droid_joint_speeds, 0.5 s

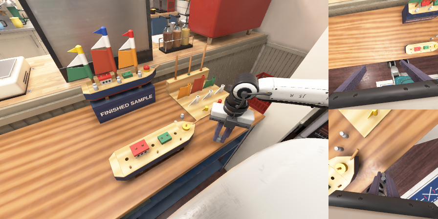R joints 101 97 -115 129 -101 80 -95, 288 -408 72, 1 -1 -100, -79 -62 0, 19. L joints 151 30 -123 64 134 -115 29, 433 270 517, 0 0 -100, 0 -100 0, 128. Torso joints 365. Base. Head -32 44. Camera 139 -44 548, 61 -38 -69, -53 -85 0

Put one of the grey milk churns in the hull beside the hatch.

[0.01, -0.75, 0.20, 0.00, 0.23, 0.05, 0.90, 1.00, 0.01, 0.00, 0.00, 0.01, 0.00, 0.00, 0.00, 0.00, 0.000, 0.000, 0.000, 0.000, 0.00, 0.00]
